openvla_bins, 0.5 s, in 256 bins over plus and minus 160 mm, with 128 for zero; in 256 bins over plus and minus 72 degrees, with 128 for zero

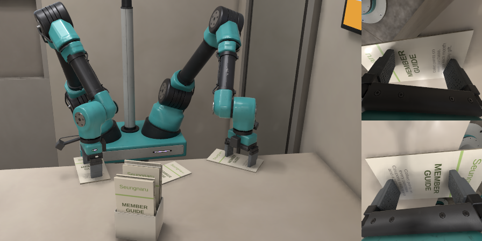R -304 159 1436, -2 92 39, -43 -36 83, 94. L 217 135 1523, -2 92 39, 70 30 -65, 94. Camera 733, 2 -92 -39

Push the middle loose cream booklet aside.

114 79 115 128 134 130 255 85 112 101 128 147 137 255
